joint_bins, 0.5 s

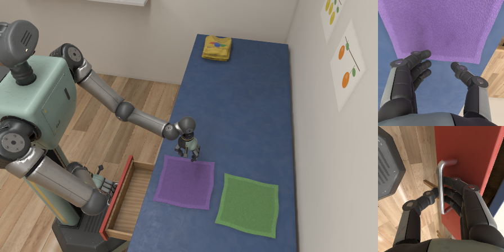R joints 46 8 -142 105 -4 -96 147, 234 -54 693, 63 -4 -78, 78 -3 63, 4, tips 0 -11 144, 23 10 147, 0 10 147, -23 10 147. L joints 34 -1 -28 72 49 -109 -26, 615 119 865, 1 -1 -100, -100 5 -1, 40, tips 0 30 145, 23 -28 147, 0 -28 147, -23 -28 147. Torso joints 798. Base. Camera 722 -693 2071, -8 64 -77, 99 13 0

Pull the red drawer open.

127 127 127 129 128 126 129 0 128 128 128 128 128 128 128 128 128 128 128 128 128 128 128 128 128 128 128 81 128 128 128 128 128 128 128 128 128 128 128 128 128 128 128 128
